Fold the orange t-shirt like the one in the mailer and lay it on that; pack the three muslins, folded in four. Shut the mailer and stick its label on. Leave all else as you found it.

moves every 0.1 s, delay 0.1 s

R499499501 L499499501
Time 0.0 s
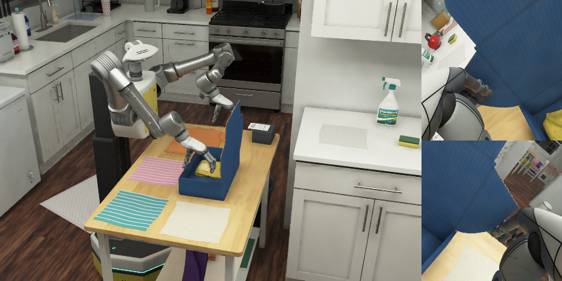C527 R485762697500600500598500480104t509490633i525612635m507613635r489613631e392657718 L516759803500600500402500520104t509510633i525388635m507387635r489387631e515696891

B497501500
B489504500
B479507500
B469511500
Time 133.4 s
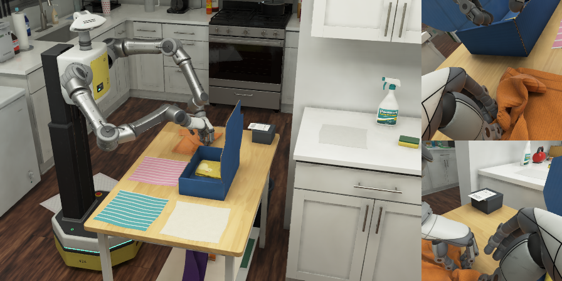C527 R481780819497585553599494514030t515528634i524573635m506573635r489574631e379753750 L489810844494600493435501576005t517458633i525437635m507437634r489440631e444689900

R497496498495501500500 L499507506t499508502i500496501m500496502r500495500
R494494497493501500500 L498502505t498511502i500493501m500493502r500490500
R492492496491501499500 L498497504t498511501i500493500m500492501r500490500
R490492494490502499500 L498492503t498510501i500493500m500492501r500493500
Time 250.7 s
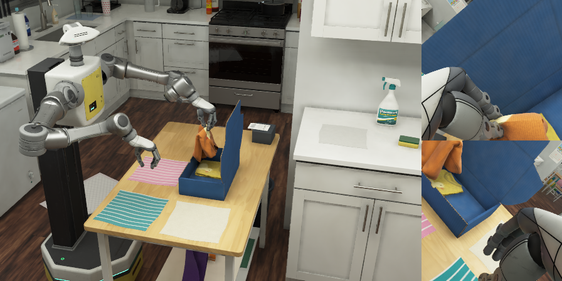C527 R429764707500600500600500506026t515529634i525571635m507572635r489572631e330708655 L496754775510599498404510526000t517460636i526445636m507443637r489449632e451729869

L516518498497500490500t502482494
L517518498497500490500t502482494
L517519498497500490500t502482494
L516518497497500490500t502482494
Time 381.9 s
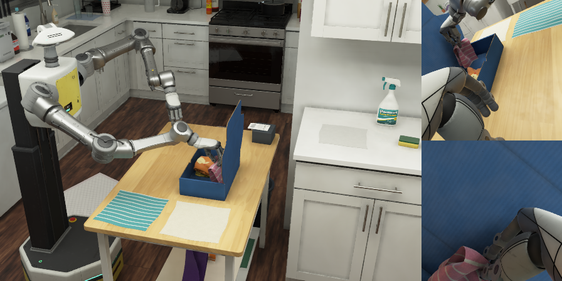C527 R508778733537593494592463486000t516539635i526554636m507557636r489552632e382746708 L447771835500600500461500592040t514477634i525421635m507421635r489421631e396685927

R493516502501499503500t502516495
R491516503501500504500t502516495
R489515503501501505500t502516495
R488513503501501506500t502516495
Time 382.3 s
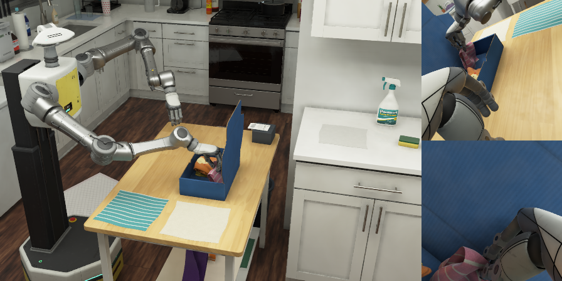C527 R505785734532595495594468487000t516539635i526554636m507557636r489552632e381748709 L447771835500600500461500592040t514477634i525421635m507421635r489421631e396685927

R487512504501501507500t502516495
R486512504501502507500t502516495
R486511505501502507500t502516495e502498502
R486511504501502508500t502516495
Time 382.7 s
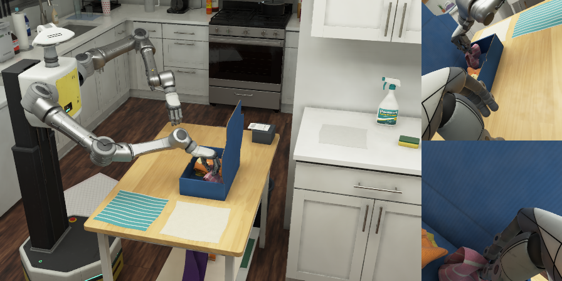C527 R500792736523597496596477484000t516539635i526554636m507557636r489552632e381749708 L447771835500600500461500592040t514477634i525421635m507421635r489421631e396685927

R486511504501502508500t502516495
R487513504502502508500t502516495
R488513503502502507500t502516495
R488512503502502507500t502516495
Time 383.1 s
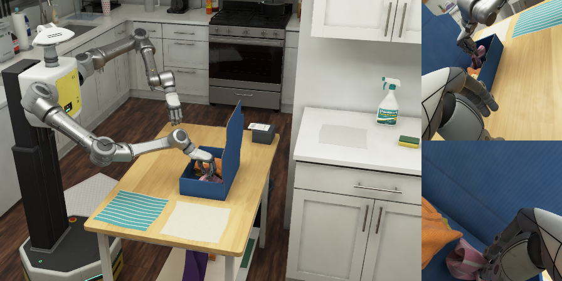C527 R494797738511599498597488481000t516539635i526554636m507557636r489552632e381750709 L447771835500600500461500592040t514477634i525421635m507421635r489421631e396684927

R489510502501502507500t502516495
R491508501501502506500t502516495
R493506501501501504500t502516495
Rt502516495
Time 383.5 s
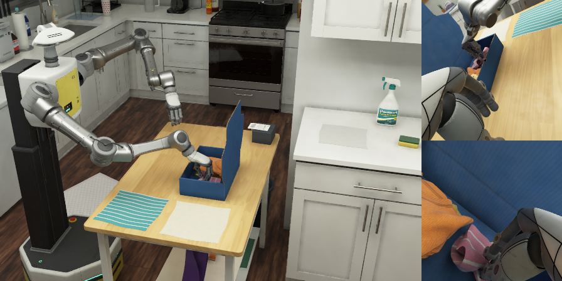C527 R490802739503600499598497478000t516539635i526554636m507557636r489552632e381751710 L447771835500600500461500592040t514477634i525421635m507421635r489421631e396684927

Rt502516495
Rt502516495
Rt502516495
R498500500500501501500t502516495
R498505500500501503500t502516495
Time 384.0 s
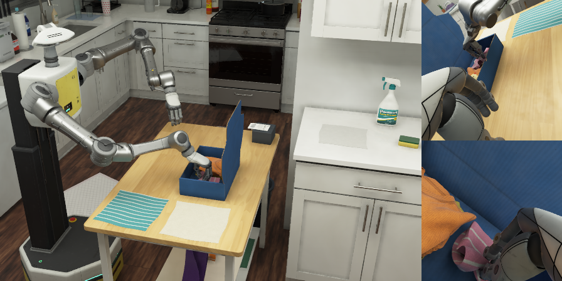C527 R489802740501600500598498478000t516539635i526554636m507557636r489552632e381751711 L447771835500600500461500592040t514477634i525421635m507421635r489421631e396684927

R498510500501501505500t502516495
R498512500502501506500t502516495
R498511500502501506500t502516495
R498506500501501504500t502516495
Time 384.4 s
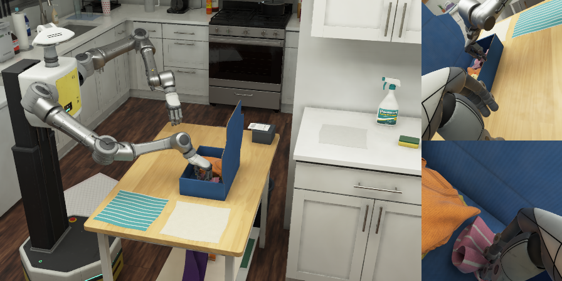C527 R489807740494600501597506477000t516539635i526554636m507557636r489552632e383750715 L447771835500600500461500592040t514477634i525421635m507421635r489421631e396684927

Rt502516495
R498499499t502516495
Rt502516495
Rt502515495
R497499499t501509497i499499499m500501499r500505500
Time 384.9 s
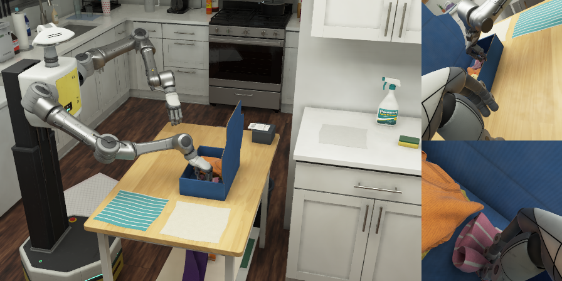C527 R489808740491600502597509476000t516539635i526554636m507557636r489552632e384750716 L447771835500600500461500592040t514477634i525421635m507421635r489421631e396684927

R496499500500500501500t499498498i500511501m500509500r500515501
R496499500t499491499i500513500m500513500r500518500
R496498500501500501500t498488499i500518500m499513500r500511499
R496498500501500501500t499492500i500512499r500508499
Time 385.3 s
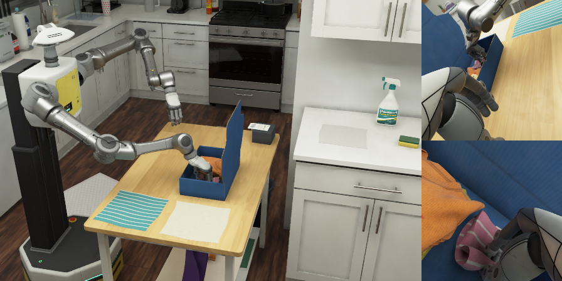C527 R488808740490600502597510476016t516534634i525564636m507567635r489568632e383750715 L447771835500600500461500592040t514477634i525421635m507421635r489421631e396684927

R496498500m500503500
R496499500500500501500
R496499500500500502500
Ri500499500
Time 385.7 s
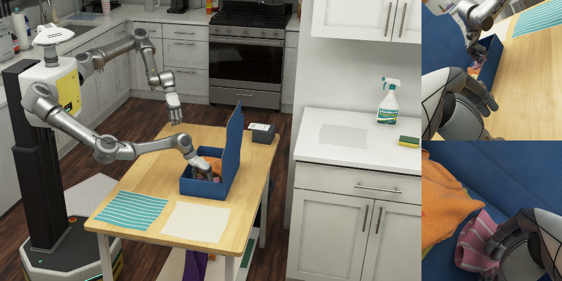C527 R486808740489599503596512476028t515529634i525573635m507573635r489573631e383750715 L447771835500600500461500592040t514477634i525421635m507421635r489421631e396684927

hold
hold
hold
R499493499
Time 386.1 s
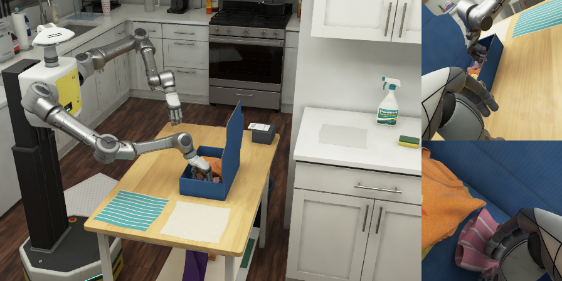C527 R486808741488599503596513476028t515529634i525572635m507573635r489573631e383750715 L447771835500600500461500592040t514477634i525421635m507421635r489421631e396684927

R499487499500500499500
R499480499
R499476499500500499500
R499472499e504487494
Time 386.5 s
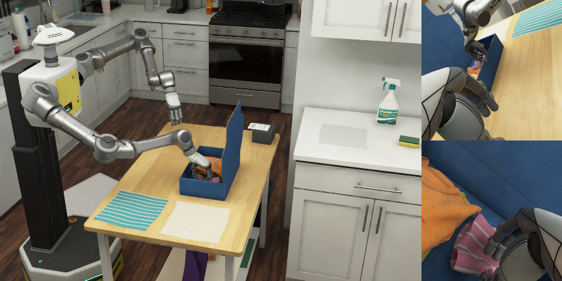C527 R486801740489599502596511476028t515529634i525572635m507573635r489573631e384747713 L447771835500600500461500592040t514477634i525421635m507421635r489421631e396684927

R498470499500500499500e504487493
R496471500e503489494
R495474499e503490495
R494479499
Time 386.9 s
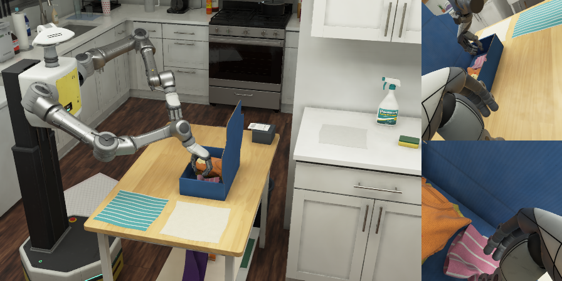C527 R486789740490599502597510476027t515529634i525572635m507573635r489573631e384743708 L447771835500600500461500592040t514477634i525421635m507421635r489421631e396685927

R495485499
R496491499
hold
hold
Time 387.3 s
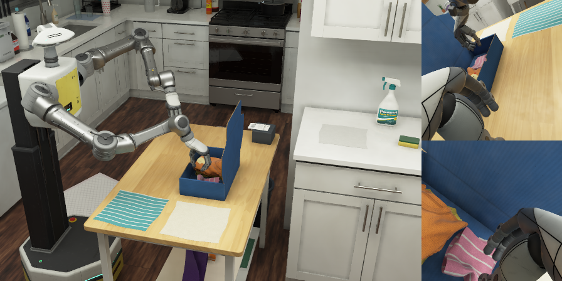C527 R484785740490599502597510476027t515529634i525572635m507573635r489573631e384742707 L447771835500600500461500592040t514477634i525421635m507421635r489421631e396685927

hold
R500504500t500503500i500497500m500497500r500497500
R501509501500500501500t501504500i500496500m500495500r500495500
R502514501i500496500r500495500
R502517501500501501500t501503500i500496500m500495500r500495500
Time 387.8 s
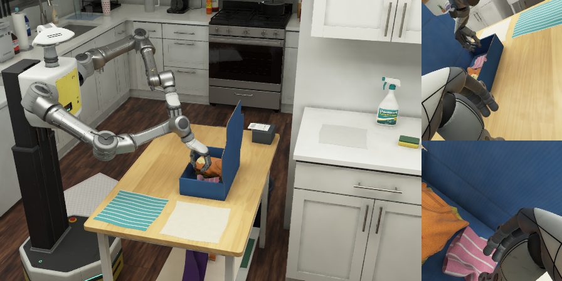C527 R485789741489599502596512476020t516532634i525568635m507568635r489569631e385742709 L447771835500600500461500592040t514477634i525421635m507421635r489421631e396685927

R502519501501501501500t500503500i500496500m500495500r500495500
R502518502501501501500t500503500i500495500m500495500r500495500
R502515501t500503500i500495500m500495500r500495500
R501510501500500500500t500503500i500495500m500495500r500495500
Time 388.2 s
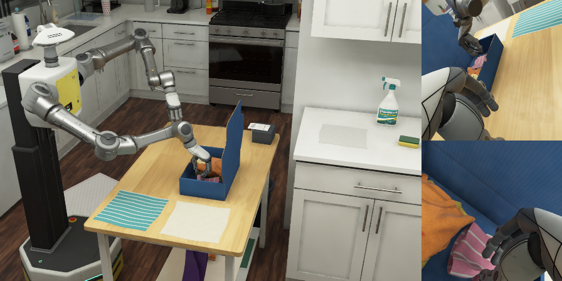C527 R487797742487599503596514475011t516536634i525563635m507562635r489562631e385745713 L447771835500600500461500592040t514477634i525421635m507421635r489421631e396685927

R500505500500500500500t500503500i500495500m500495500r500495500
Rt501503500i500495500m500495500r500495500
Rt501504500i500495500m500496500r500496500
hold
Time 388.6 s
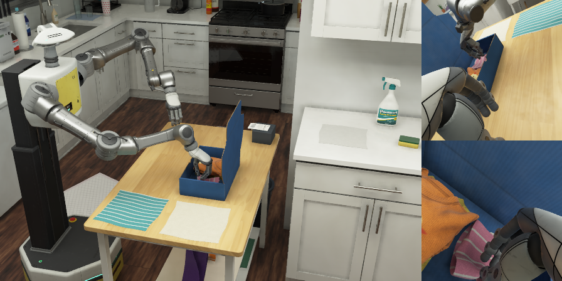C527 R487798742486599503596514475000t517540634i525557636m507556635r489556632e386745714 L447771835500600500461500592040t514477634i525421635m507421635r489421631e396685927

Rt501504501
R499501499
R499504499500500501500t501504500
R498507500t500504498i499497499m500499499
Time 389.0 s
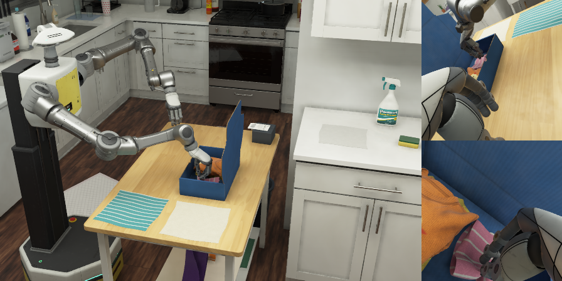C527 R487799742486599503596514475000t517543635i525555636m507555635r489555631e386745715 L447771835500600500461500592040t514477634i525421635m507421635r489421631e396685927

R498509501501500501500t501507497i499496498m500498499
R497511500501500502500t501508497i498495498m500497499
R497510500t501508497i498494498m500496499r500496500
R496509500500500501500t501508497
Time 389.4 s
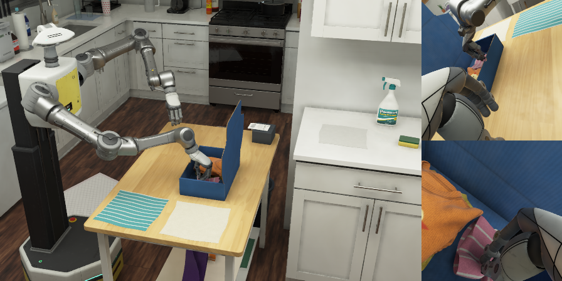C527 R487803742483599504595517475000t518545634i525555635m507554635r489555631e386747717 L447771835500600500461500592040t514477634i525421635m507421635r489421631e396685927

R495509500500500502500t501508498
R493508500501500502500t501508498i499494498
R492507501501500502500t501508497
R492506501t501508497
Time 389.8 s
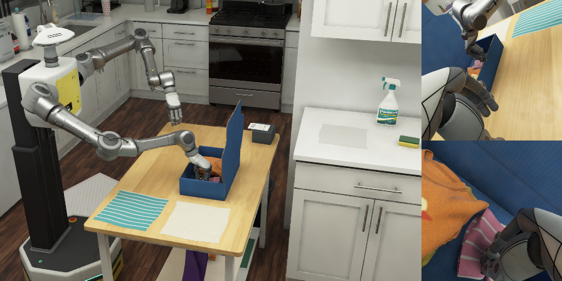C527 R485807742481598505595520475000t518544634i525554636m507553635r489551631e385748717 L447771835500600500461500592040t514477634i525421635m507421635r489421631e396685927

R493504501500500501500t501508497
Rt501508497
Rt501508497
Rt501508497
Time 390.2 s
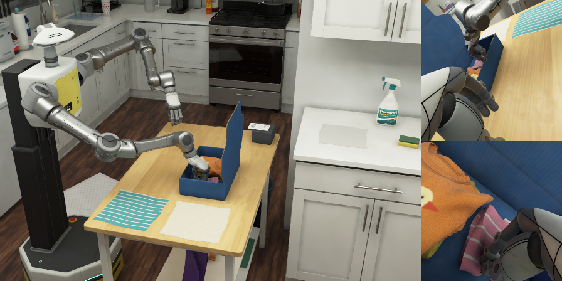C527 R483809743480598505595521475000t518544634i525554635m507552635r489551631e385749717 L447771835500600500461500592040t514477634i525421635m507421635r489421631e396685927

Rt501508498
Rt501508498
Rt501508497
Rt501508497
Rt501508497
R499496499t501508497
R499489499500500499500t501508497
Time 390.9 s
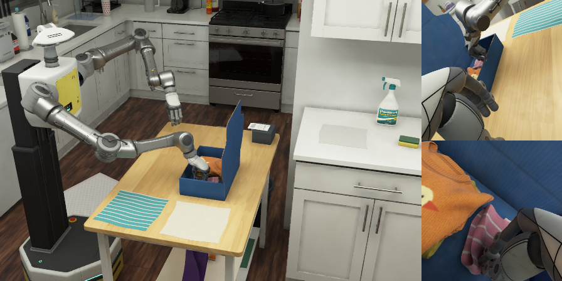C527 R483809743480598505595521475000t518544634i525554635m507552635r489551631e385749717 L447771835500600500461500592040t514477634i525421635m507421635r489421631e396685927

R499481499500500498500t501508498e502492494
R499474498499500497500t501508498e502490491
R499468497499500496500t501508497e501490490
R498465497499500496500t501508497e500490489
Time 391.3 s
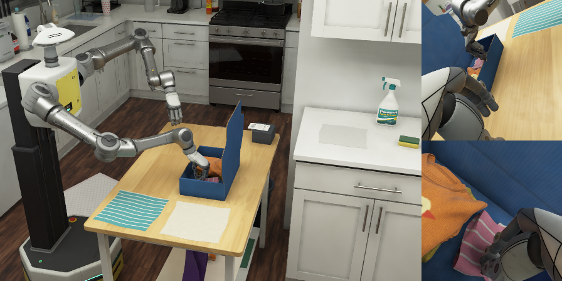C527 R484800743483599504595517475000t517544634i525554636m507552635r489551631e384746712 L447771835500600500461500592040t514477634i525421635m507421635r489421631e396685927

R496465497499500496500t501508497
R495467497499500496500t501508497i499496498m499500499r500504500
R495471497500500497500t501508497
R496477497500500498500t501508498
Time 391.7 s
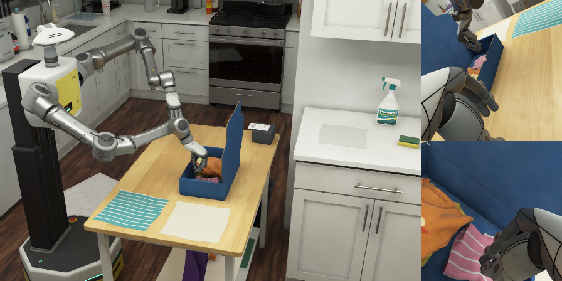C527 R483786741490599502596511475000t518545634i525554635m506553635r489553631e383743706 L447771835500600500461500592040t514477634i525421635m507421635r489421631e396685927

R497485498t500507498
Rt500507498
R498498499500500500500t500507498
Rt500507498
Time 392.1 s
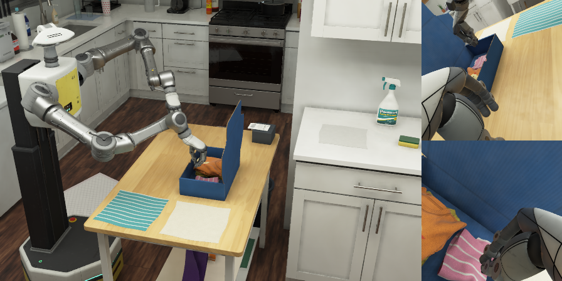C527 R482781741491600502596509475000t518545634i525555635m506553634r489555631e383742705 L447771835500600500461500592040t514477634i525421635m507421635r489421631e396685927

Rt500507498
R495498500500500499500t500504498i499497499m500501500r500502500 L496500497500498500500
R487497502t498493500i500509501m501509501r500509500 L492503494500495500500
R477496504499501498500t497482500i500519500m501524503r500520500 L487506489500493500500
R469495506499501498500t496478500i501518500m500518500r500517500 L483508485500490500500
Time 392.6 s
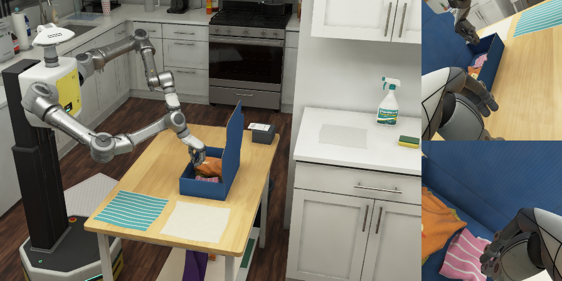C527 R479781741492600502596508474001t517542634i525560636m507560635r489561631e380744702 L445772834500600500456500590040t514477634i525421635m507421635r489421631e396688928

R464495506499501498500i500515499m500514499e485510484 L480510483500487500500
R460496507500501498500t499493500r500507500e483510483 L479511482500485500500
R458497508500501498500i499504500 L479511481499485500500
R457498509499501498500r500503500 L480512481499485499500
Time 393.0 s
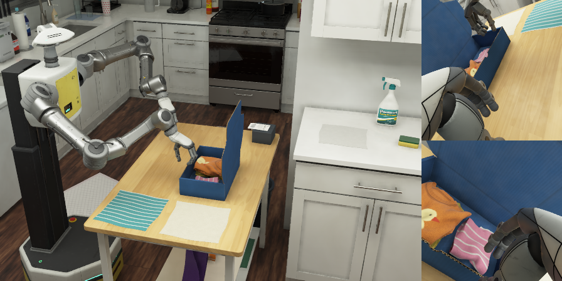C527 R464779745497600501596503472039t514523634i525578635m507578635r489578631e372749695 L437777827499600500440499580040t514477634i525421635m507421635r489421631e398699927

R458500509499501499500 L481512483500485499500
R458501509500501499500 L483512484500486500500
R459502508500501500500 L484511485500488500500
R459504508e486510494 L485511486500490500500
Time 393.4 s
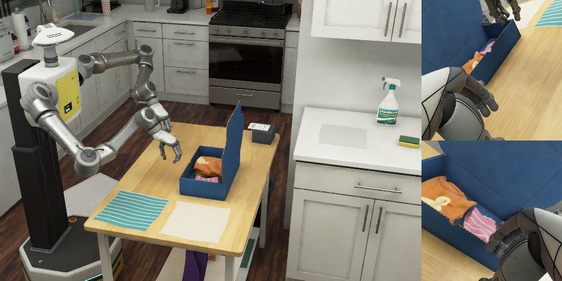C527 R447779748501600500596499471040t514523634i525579635m507579635r489579631e365756691 L430782820500600500424500565040t514477634i525421635m507421635r489421631e402712922

R459506509 L485510486500491500500
R459508509500501501500 L485511487500491500500
R460511508 L486511487501491499500
R460513509 L487511488501491500500e510520479
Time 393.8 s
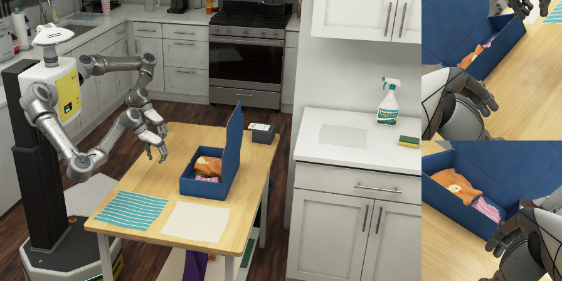C527 R430782752501600500595499470040t514523634i525579636m507579635r489579631e357762689 L424787814500600499416500554040t514477634i525421635m507421635r489421631e406722915

R460515509500501501500 L488510488500491500500e509518480
R460517509e483515502 L489510489500491500500
R462518509e482514501 L489510490500491500500
R464518509e482514502 L491510492501492500500
